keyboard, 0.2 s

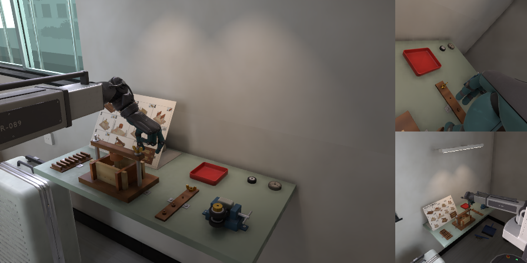R -156 421 918, -1 100 -1, 98 0 -21, 42, tips 18 18 123, 23 75 123, 6 75 123, -9 31 78, -18 32 70. Base. Camera 597, 1 36 93, 100 -2 0

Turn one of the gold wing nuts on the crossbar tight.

> a8 f1 s9 q3 x5 thumb 0 2 0
